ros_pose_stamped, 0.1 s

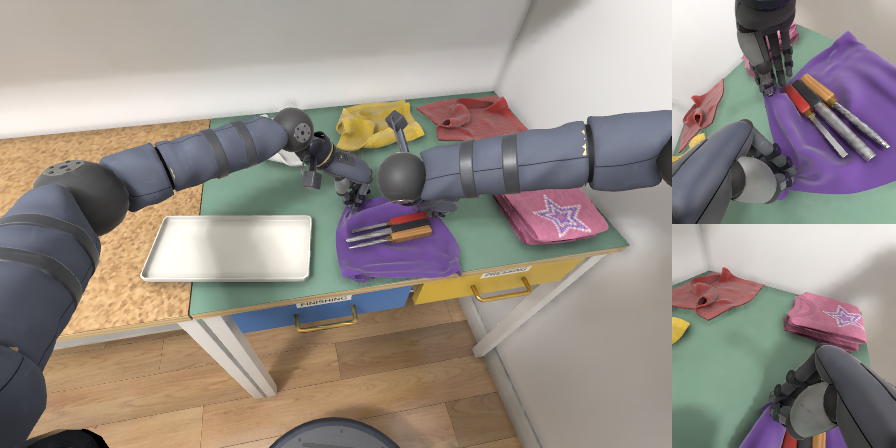R 598 -132 854, 45 12 -88, 27 -96 0, 0, tips 15 34 124, 23 45 124, 4 46 125, -12 47 122, -28 49 110. L 597 10 815, 1 -3 -100, -25 97 -3, 0, tips 14 -44 124, 22 -50 126, 5 -47 125, -12 -47 121, -27 -49 109. Base. Head 5 52. Camera 125 6 1343, 61 5 -79, 9 -100 0
right_pose: {position: {x: 0.5975, y: -0.1315, z: 0.8536}, orientation: {x: -0.962, y: -0.131, z: -0.239, w: 0.032}}
right_gripper: {position: 0.0000}
right_thumb: {thumb_x: 0.0150, thumb_y: 0.0340, thumb_z: 0.1237}
right_index: {index_x: 0.0231, index_y: 0.0447, index_z: 0.1237}
right_middle: {middle_x: 0.0042, middle_y: 0.0459, middle_z: 0.1249}
right_ring: {ring_x: -0.0123, ring_y: 0.0471, ring_z: 0.1220}
right_little: {little_x: -0.0277, little_y: 0.0488, little_z: 0.1097}
left_pose: {position: {x: 0.5972, y: 0.0100, z: 0.8147}, orientation: {x: -0.128, y: 0.992, z: -0.015, w: 0.002}}
left_gripper: {position: 0.0000}
left_thumb: {thumb_x: 0.0144, thumb_y: -0.0440, thumb_z: 0.1236}
left_index: {index_x: 0.0215, index_y: -0.0500, index_z: 0.1256}
left_middle: {middle_x: 0.0049, middle_y: -0.0469, middle_z: 0.1251}
left_ring: {ring_x: -0.0125, ring_y: -0.0468, ring_z: 0.1211}
left_little: {little_x: -0.0274, little_y: -0.0489, little_z: 0.1093}
base: {forward: 0.0000, left: 0.0000, turn_left: 0.000}
head: {pan: 0.086, tilt: 0.906}

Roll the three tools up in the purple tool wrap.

right_pose: {position: {x: 0.5975, y: -0.1315, z: 0.8533}, orientation: {x: -0.962, y: -0.131, z: -0.239, w: 0.032}}
right_thumb: {thumb_x: 0.0166, thumb_y: 0.0509, thumb_z: 0.1181}
right_index: {index_x: 0.0200, index_y: 0.0367, index_z: 0.1204}
right_middle: {middle_x: 0.0047, middle_y: 0.0418, middle_z: 0.1228}
right_ring: {ring_x: -0.0123, ring_y: 0.0473, ring_z: 0.1219}
right_little: {little_x: -0.0275, little_y: 0.0492, little_z: 0.1096}
left_pose: {position: {x: 0.5963, y: 0.0099, z: 0.8145}, orientation: {x: -0.128, y: 0.992, z: -0.014, w: 0.001}}
left_thumb: {thumb_x: 0.0175, thumb_y: -0.0628, thumb_z: 0.1154}
left_index: {index_x: 0.0192, index_y: -0.0369, index_z: 0.1205}
left_middle: {middle_x: 0.0046, middle_y: -0.0415, middle_z: 0.1222}
left_ring: {ring_x: -0.0125, ring_y: -0.0475, ring_z: 0.1220}
left_little: {little_x: -0.0274, little_y: -0.0494, little_z: 0.1093}
base: {forward: -0.0001, left: 0.0000, turn_left: 0.000}
